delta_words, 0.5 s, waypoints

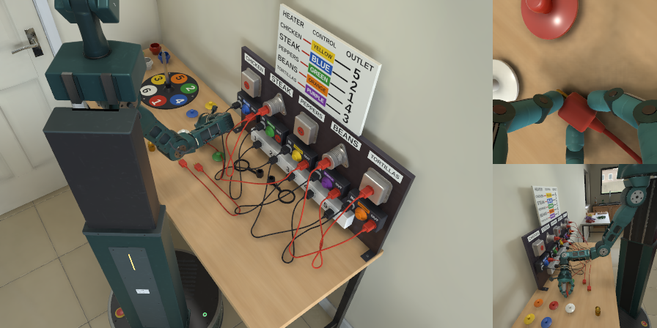R -178 1289 1345, -25 94 25, 67 35 -65, 30, tips 0 -22 153, 20 12 152, -21 12 152. Base. Camera 1308, 1 73 68, 100 -1 0

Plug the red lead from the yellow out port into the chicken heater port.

R up 16 tipaway 0 close 22t500509497i489493495m511493495 B500500500
